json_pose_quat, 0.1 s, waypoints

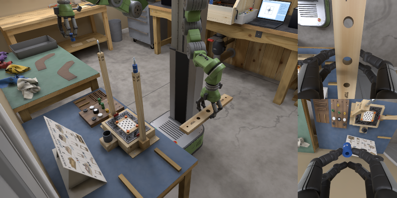R 695 -122 1317, 16 2 -99, -13 99 0, 16, tips 19 -16 146, 18 16 147, -18 7 143, -18 -7 143. L 324 517 953, 0 0 -100, 0 100 0, 47, tips 18 32 146, 18 -32 146, -18 -32 146, -18 32 146. Base. Camera 1062 961 1663, -50 -63 -60, -75 66 -6
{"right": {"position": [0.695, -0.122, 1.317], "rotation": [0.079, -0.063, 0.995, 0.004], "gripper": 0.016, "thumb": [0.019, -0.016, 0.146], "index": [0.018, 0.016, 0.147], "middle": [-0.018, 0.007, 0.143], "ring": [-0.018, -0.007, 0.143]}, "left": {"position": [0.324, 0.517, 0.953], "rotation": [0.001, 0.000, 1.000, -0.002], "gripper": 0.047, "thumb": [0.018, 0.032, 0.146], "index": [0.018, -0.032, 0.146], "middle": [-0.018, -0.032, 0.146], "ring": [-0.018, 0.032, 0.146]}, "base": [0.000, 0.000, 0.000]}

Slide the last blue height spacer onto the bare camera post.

{"right": {"position": [0.693, -0.122, 1.317], "gripper": 0.001, "thumb": [0.018, -0.007, 0.142], "index": [0.018, 0.003, 0.142], "middle": [-0.018, 0.005, 0.143], "ring": [-0.018, -0.006, 0.143]}, "left": {"position": [0.324, 0.517, 0.954], "rotation": [0.004, 0.007, 1.000, 0.000], "gripper": 0.032, "thumb": [0.018, 0.006, 0.138], "index": [0.020, 0.005, 0.131], "middle": [-0.016, 0.004, 0.133], "ring": [-0.016, -0.004, 0.133]}, "base": [-0.097, 0.045, 0.000]}
